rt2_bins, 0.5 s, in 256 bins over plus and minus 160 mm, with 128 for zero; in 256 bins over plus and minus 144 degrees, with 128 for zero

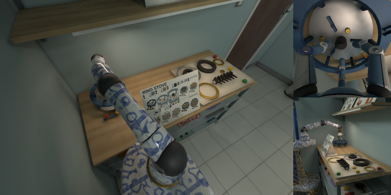R 684 89 907, -1 1 -100, -83 -56 0, 61, tips 0 -39 146, 33 19 146, -33 19 146. Base. Camera 7 117 1600, 55 -28 -79, -46 -89 0

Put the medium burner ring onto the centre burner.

0 124 91 149 128 128 126 36 128 109 128 144 138 128 112 138 128 128 128 128
